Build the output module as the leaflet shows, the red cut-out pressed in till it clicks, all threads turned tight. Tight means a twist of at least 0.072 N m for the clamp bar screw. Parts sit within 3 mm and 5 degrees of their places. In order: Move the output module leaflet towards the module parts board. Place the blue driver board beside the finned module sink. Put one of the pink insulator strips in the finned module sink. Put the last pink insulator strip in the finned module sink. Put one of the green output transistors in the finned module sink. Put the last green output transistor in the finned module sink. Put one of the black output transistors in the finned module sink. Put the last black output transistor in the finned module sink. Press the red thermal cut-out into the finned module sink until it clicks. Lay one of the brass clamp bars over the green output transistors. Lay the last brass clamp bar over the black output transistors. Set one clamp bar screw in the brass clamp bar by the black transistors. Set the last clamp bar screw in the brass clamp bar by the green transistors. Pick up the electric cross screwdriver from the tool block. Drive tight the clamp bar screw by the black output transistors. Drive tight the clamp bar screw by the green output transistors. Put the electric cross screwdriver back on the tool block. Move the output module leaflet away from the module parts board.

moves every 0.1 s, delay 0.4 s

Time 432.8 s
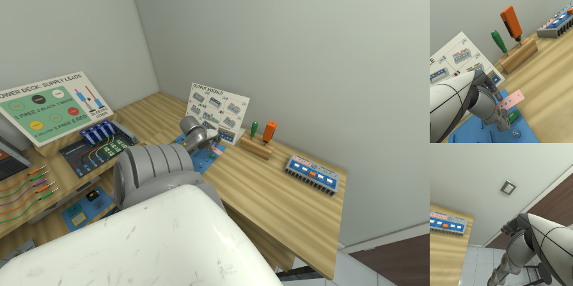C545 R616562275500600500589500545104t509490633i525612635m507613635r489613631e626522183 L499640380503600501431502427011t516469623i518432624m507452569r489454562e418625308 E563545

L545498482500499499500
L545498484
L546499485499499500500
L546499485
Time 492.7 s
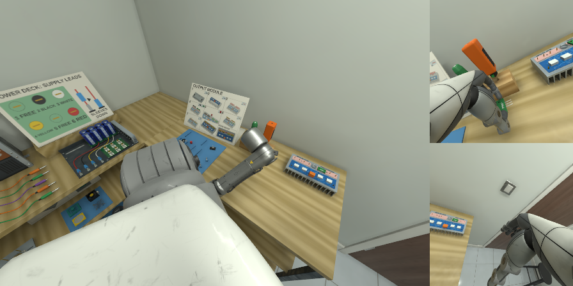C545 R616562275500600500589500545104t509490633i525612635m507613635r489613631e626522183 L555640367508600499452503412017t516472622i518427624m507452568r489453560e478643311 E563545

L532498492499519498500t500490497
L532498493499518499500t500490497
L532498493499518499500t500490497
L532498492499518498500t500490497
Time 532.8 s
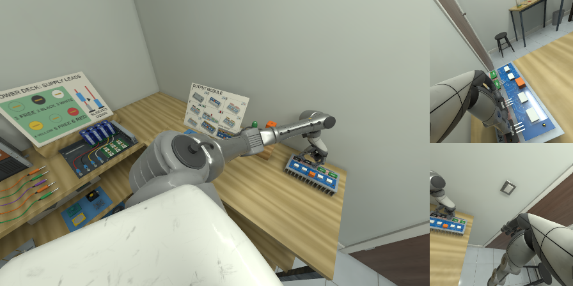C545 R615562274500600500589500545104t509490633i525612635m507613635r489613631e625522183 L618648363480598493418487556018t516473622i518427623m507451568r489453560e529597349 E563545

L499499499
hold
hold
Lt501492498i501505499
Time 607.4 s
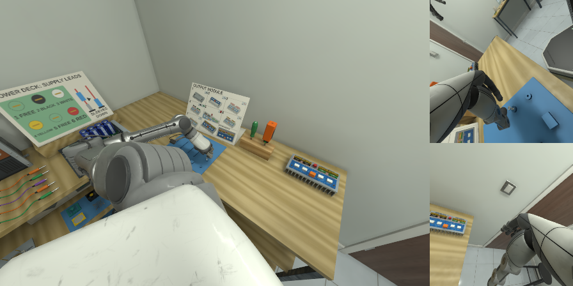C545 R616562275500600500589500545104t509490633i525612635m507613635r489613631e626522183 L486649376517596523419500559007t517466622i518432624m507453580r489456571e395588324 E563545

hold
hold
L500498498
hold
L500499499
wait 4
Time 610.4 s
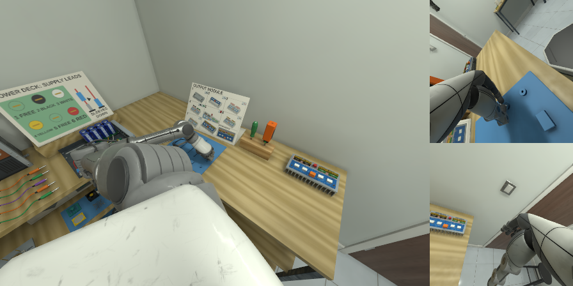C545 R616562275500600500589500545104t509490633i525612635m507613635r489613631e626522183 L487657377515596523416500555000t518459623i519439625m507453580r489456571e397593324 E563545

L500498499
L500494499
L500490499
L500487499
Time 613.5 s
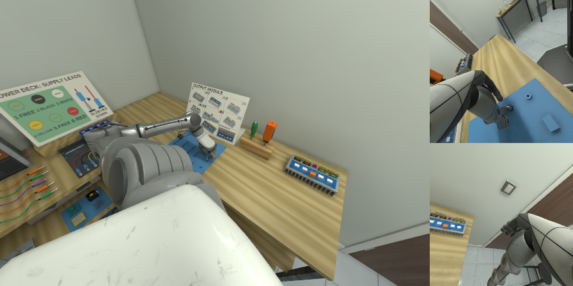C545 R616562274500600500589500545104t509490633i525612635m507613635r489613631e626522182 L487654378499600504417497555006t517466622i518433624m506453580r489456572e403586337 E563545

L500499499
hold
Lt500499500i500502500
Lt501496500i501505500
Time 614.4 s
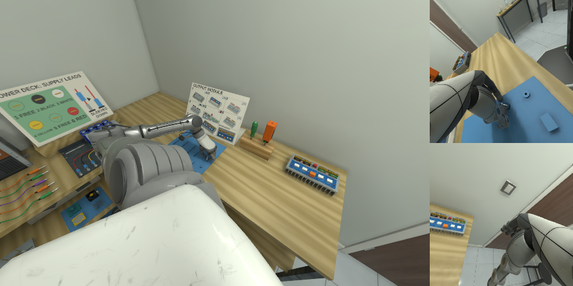C545 R616562275500600500589500545104t509490633i525612635m507613635r489613631e626522183 L487658378498600503416497555003t517463622i519436624m506453580r489456572e404587338 E563545

Lt500500499m500500499
Lr500500498
hold
Lm500500499
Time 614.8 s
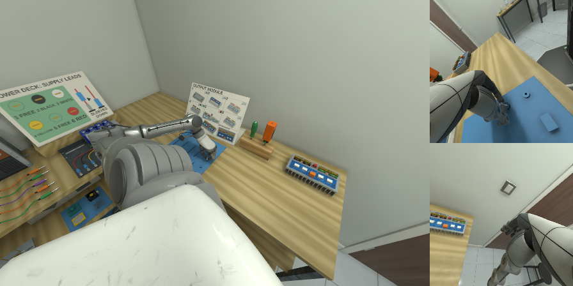C545 R616562275500600500589500545104t509490633i525612635m507613635r489613631e626522183 L487658378498600503416497555000t518460623i519439625m506453580r489456572e404587338 E563545

L499498499
L500494500
L501490501
L502488501
L503485501
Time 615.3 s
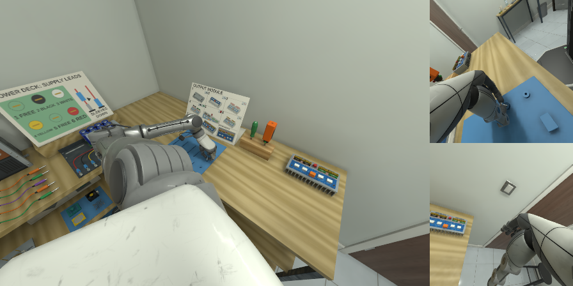C545 R616562275500600500589500545104t509490633i525612635m507613635r489613631e626522183 L487658378498600503416497555000t518461622i519439624m506453579r489456570e404587338 E563545

L506478503500497500500
L510470504501493499500
L520467502502489499500
L531469499502487499500
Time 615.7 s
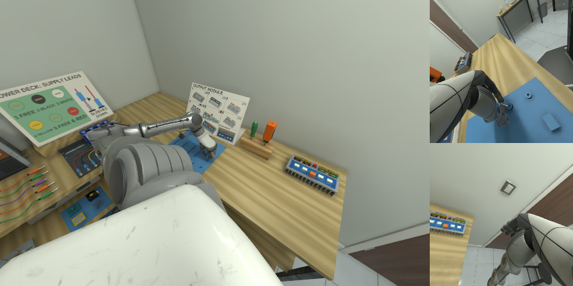C545 R616562275500600500589500545104t509490633i525612635m507613635r489613631e626522183 L488654379498600503416497555000t518461622i519439624m506453578r489456569e404586339 E563545

L540476495502487498500
L544484492502488498500
L546492489502487498500
L547497488502487498500
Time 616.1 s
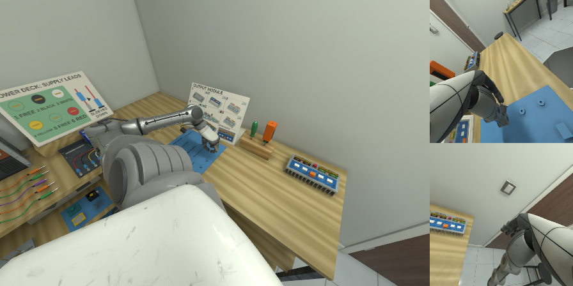C545 R616562274500600500589500545104t509490633i525612635m507613635r489613631e626522182 L493643380498600504411496546000t518461622i519439624m506453578r489456569e404582341 E563545

L547498487503487498500
L547499487503487498500
L547499486503487498500e537532510
L547499486503488499500e542536508
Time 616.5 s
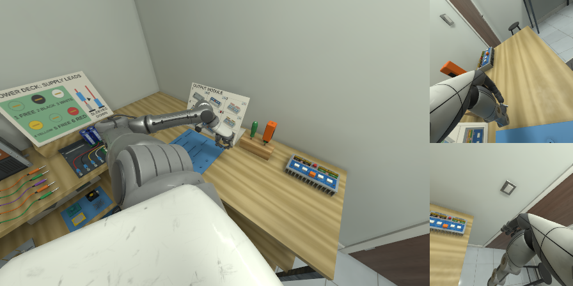C545 R616562275500600500589500545104t509490633i525612635m507613635r489613631e626522183 L511636378498600507404497528000t518461622i519439624m506453578r489456569e410583347 E563545

L547499487503488499500
L547499487503487499500
L548499487503487499500
L548499487503487499500
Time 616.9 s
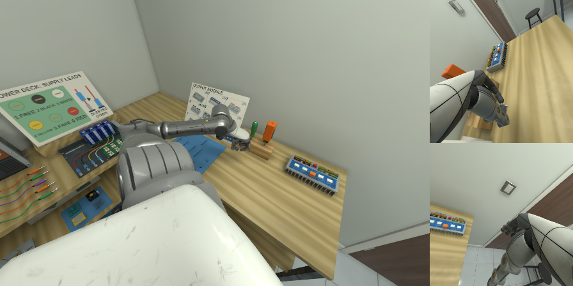C545 R616562275500600500589500545104t509490633i525612635m507613635r489613631e626522183 L532636373498599510400497508000t518461622i519439624m506453578r489456569e423593352 E563545

L547499488502487499500
L547499487502487500500
L547499487503488500500
L547499488503488500500
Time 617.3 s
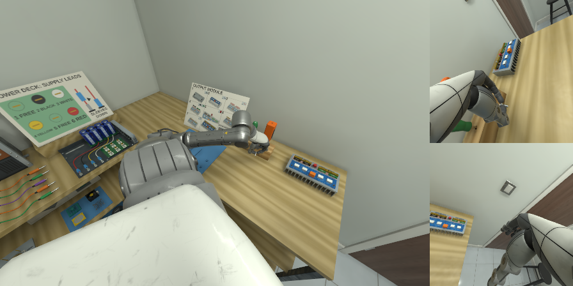C545 R616562275500600500589500545104t509490633i525612635m507613635r489613631e626522183 L552636368496599513401498489000t518461622i519439624m506453578r489456569e444606355 E563545

L547499488503487500500
L547499488503487500500
L547499488503488501500
L546499488503488501500
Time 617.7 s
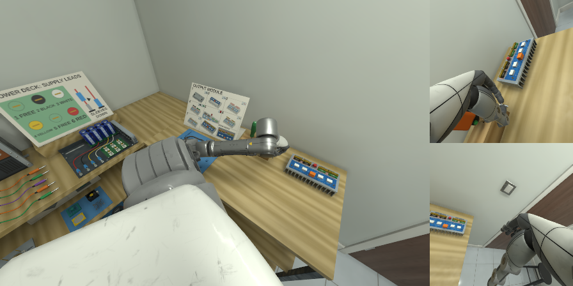C545 R616562275500600500589500545104t509490633i525612635m507613635r489613631e626522183 L573636364493599515405498470000t518461622i519439624m506453578r489456569e470616354 E563545

L547499488503487501500
L547500489502487501500
L547500489502487501500
L546500489503488500500
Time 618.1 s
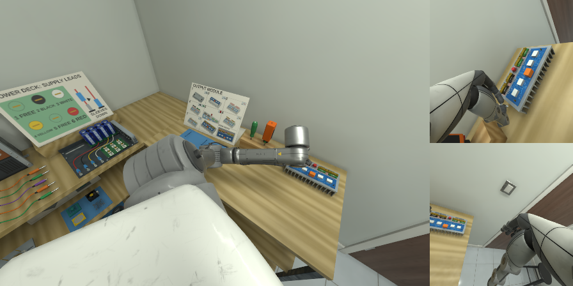C545 R616562275500600500589500545104t509490633i525612635m507613635r489613631e625522183 L593636359489598517412499452000t518461622i519439624m506453578r489456569e495619348 E563545

L546501489503488500500
L544504490502488501500
L537507491501489501500
L529510493501492500500
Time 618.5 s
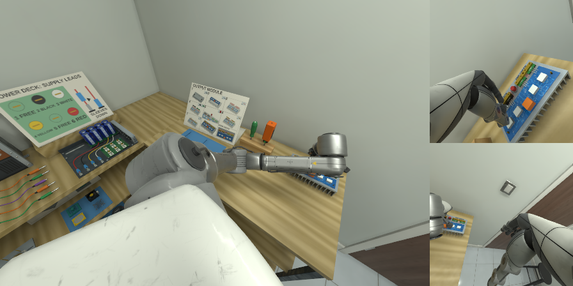C545 R616562274500600500589500545104t509490633i525612635m507613635r489613631e625522183 L614636355483597517424498435000t518461622i519439624m506453578r489456569e520616339 E563545

L516512497501496500500
L504513500
L498509501500500499500
hold
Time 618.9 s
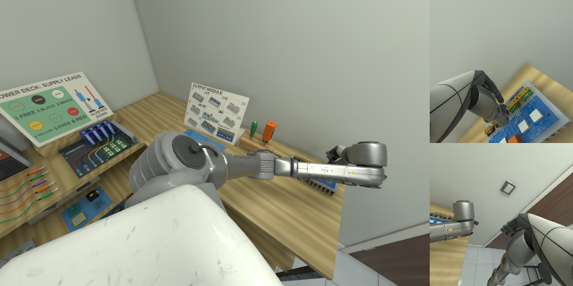C545 R615562274500600500589500545104t509490633i525612635m507613635r489613631e625522183 L633637350478596517437499423000t518461622i519439624m506453578r489456569e541607328 E563545

hold
hold
hold
hold
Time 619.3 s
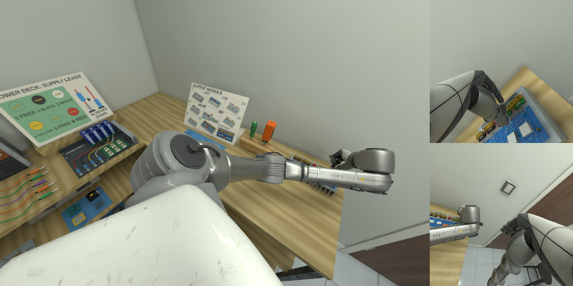C545 R615562274500600500589500545104t509490633i525612635m507613635r489613631e625522183 L637642350477596517440500420000t518461622i519439624m506453578r489456569e545605324 E563545

L498500500
L498500501
hold
L498499500
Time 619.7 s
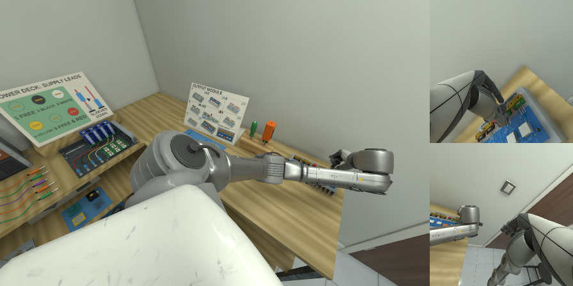C545 R615562274500600500589500545104t509490633i525612635m507613635r489613631e625522183 L637642350478596517440500420000t518461622i519439624m506453578r489456569e545605324 E563545

hold
hold
hold
hold
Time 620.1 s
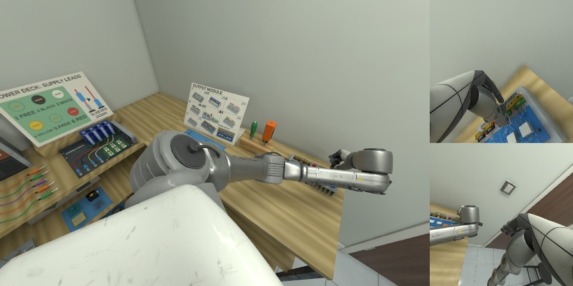C545 R615562274500600500589500545104t509490633i525612635m507613635r489613631e625522183 L637642350478596517440500420000t518461622i519439624m506453578r489456569e544606324 E563545

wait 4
L499499500
L500499501500500499500
hold
L498500500
L498501499
L499501500
L499501501
L499501501
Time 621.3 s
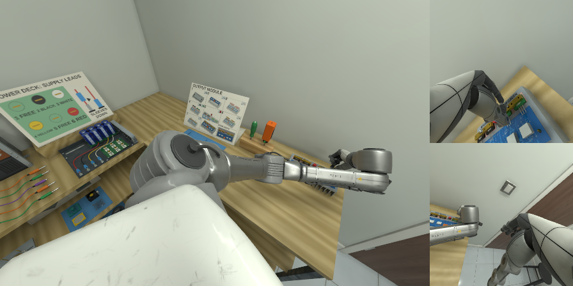C545 R615562274500600500589500545104t509490633i525612635m507613635r489613631e625522183 L637642350479596517440501420000t518461622i519439624m506453578r489456569e544606324 E563545

L498502501
L498501500
L499501499
L499502499
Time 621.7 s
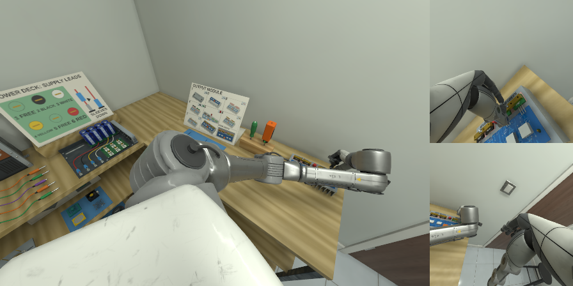C545 R615562274500600500589500545104t509490633i525612635m507613635r489613631e625522183 L637643350478596517440501420000t518461622i519439624m506453578r489456569e544606324 E563545

L499503499
L499504499
L499504499
L499504500
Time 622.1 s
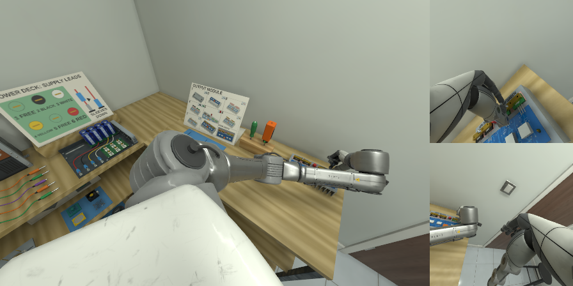C545 R615562274500600500589500545104t509490633i525612635m507613635r489613631e625522183 L637644351479596517440501420000t518461622i519439624m506453578r489456569e544606324 E563545

L499502500
hold
hold
hold
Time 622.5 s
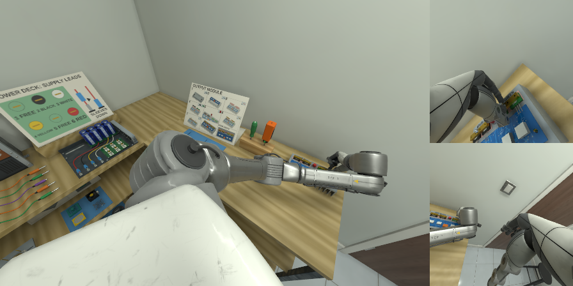C545 R615562274500600500589500545104t509490633i525612635m507613635r489613631e625522183 L637646350478596517440501420000t518461622i519439624m506453578r489456569e544607323 E563545

hold
Lt500499500
Lt500501500i500499500
hold
Lt500502500i500499500
Li500498500
Lt499504500i499495500
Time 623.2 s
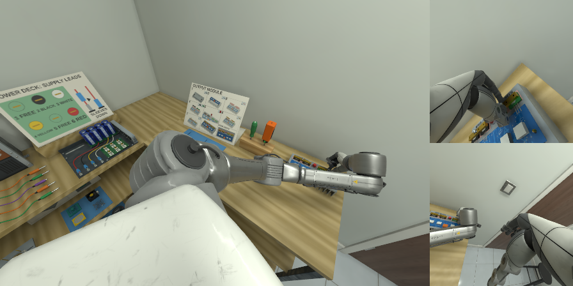C545 R615562274500600500589500545104t509490633i525612635m507613635r489613631e625522183 L637647350479596517440501420000t518461622i519439624m506453578r489456569e544607323 E563545

Lt500502500m500500501r500500501
hold
Lm500500502r500500501
Lr500500501
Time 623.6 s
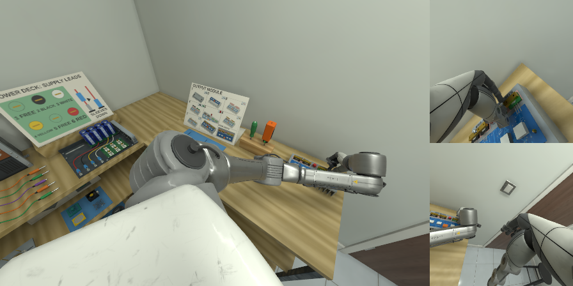C545 R615562274500600500589500545104t509490633i525612635m507613635r489613631e625522183 L637647350479596517440501420002t517463622i519437624m506453578r489456569e544607323 E563545

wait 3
L499498500
L499494500e503495503
L498489500
L498485500
L498482499
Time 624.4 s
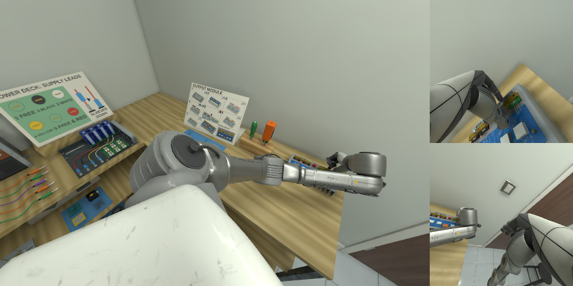C545 R615562274500600500589500545104t509490633i525612635m507613635r489613631e625522183 L637647350479596517440501420006t517465622i519433624m507454580r489456571e544607323 E563545

L499477499
L499472500
L499473500
L499477499
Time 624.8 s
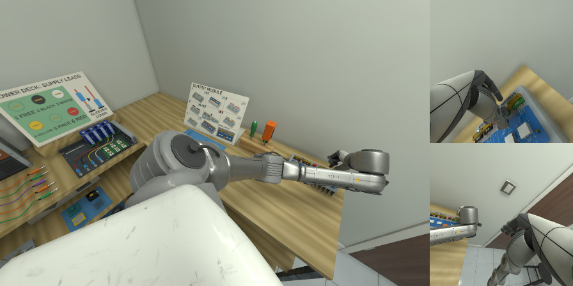C545 R615562274500600500589500545104t509490633i525612635m507613635r489613631e625522183 L637643350479596517440501420006t517465622i519433624m507454580r489456571e544606325 E563545

L499486500
hold
hold
hold
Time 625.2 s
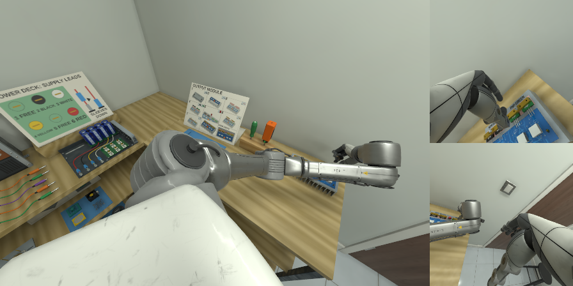C545 R615562274500600500589500545104t509490633i525612635m507613635r489613631e625522183 L637633350479596517440501420006t517465622i519433624m507454580r489456571e545603326 E563545

Lt500501502i499498502
Lt498508507i499489508m499499512
Lt495524512i499474512m499489534
Lt493537509i503464508m498458549
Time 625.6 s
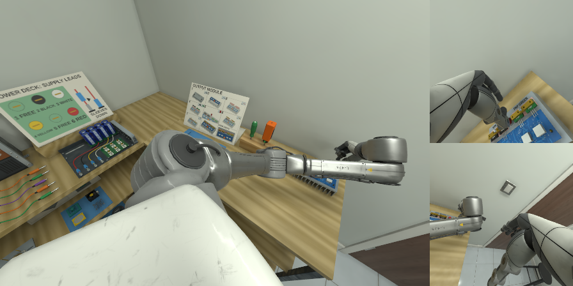C545 R615562274500600500589500545104t509490633i525612635m507613635r489613631e625522183 L637630351479596517440501420006t517465622i519433624m507454580r489456571e546601327 E563545

Lt494534503i507471502m500444540
Lt497520499i506487499m501454517
Lt499509499i505494499m502471503
hold
hold
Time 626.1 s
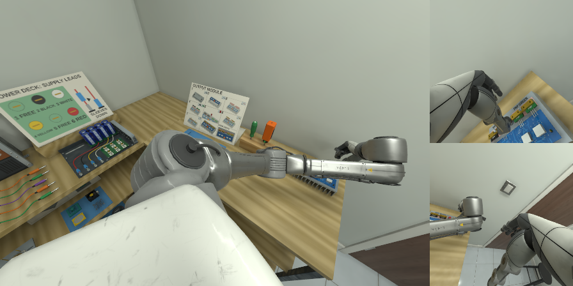C545 R615562274500600500589500545104t509490633i525612635m507613635r489613631e625522183 L637630350479596517440501420050t512488634i518404637m505440617r489456571e546601327 E563545

hold
L498489499t500497501i500505501m500504500
L498477500t501494501i500508501m500508500
L498464501499500499500t501491500i500510500m500510500
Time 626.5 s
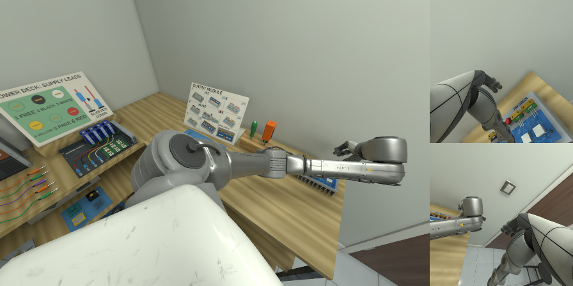C545 R615562274500600500589500545104t509490633i525612635m507613635r489613631e625522183 L637630350479596517440501420104t509510633i526388635m507389635r489456571e546601327 E563545

L496456501498500498500t502490500i500510500m500511500e506482509
L492451504498500497500t501491500i500510500m500511500
L488450507498499497500t501491500i500509500m500511500
L482454510497499497500t501496500i500503500m500505500
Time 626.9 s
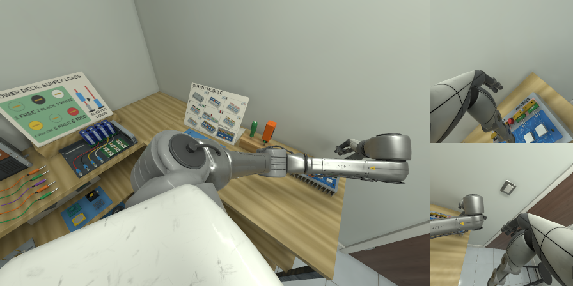C545 R615562274500600500589500545104t509490633i525612635m507613635r489613631e625522183 L637625350479596517440501420098t509507634i526393636m507392635r489456571e547600327 E563545

L476458514497500497500t501497500i500503500m500503500
L468467520498500498500t501497500
L461477524498500498500t499500500i500500499e479502525
L457488526497500497500t500500499i500499500e465500538
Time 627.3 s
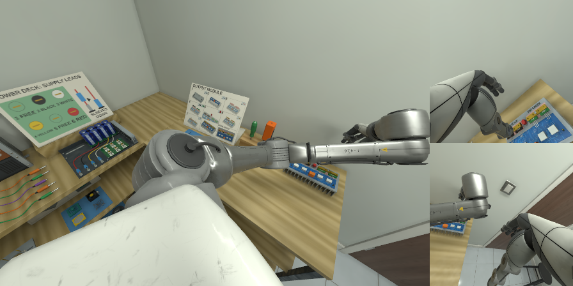C545 R615562274500600500589500545104t509490633i525612635m507613635r489613631e625522183 L634606352483597514440501420072t511494634i526406636m507406635r489456571e548594332 E563545

L454496528497500498500t500499500i500499500e456499542
L454499528497500498500i500501500m500501500r500500499e456501535
L454500527497500498500t500498500i500501500r500500501e459507525
L455500527497500498500t500498500i500499500r500501500e461510518
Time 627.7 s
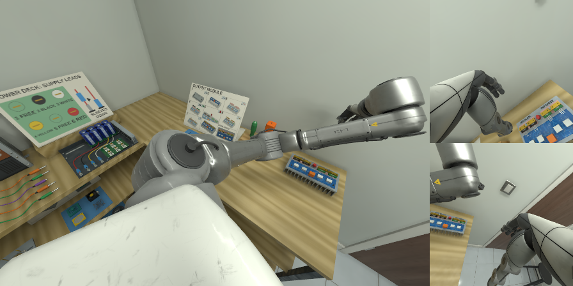C545 R615562274500600500589500545104t509490633i525612635m507613635r489613631e625522183 L622591360488599511440501420066t512491634i526409636m507409635r489456571e542593341 E563545

L456500527497499497500t500499500i500501500r500500501e461510515
L456499527498499497500e456503518
L455499526498500498500e446492525
L456501525498500498500e438482528
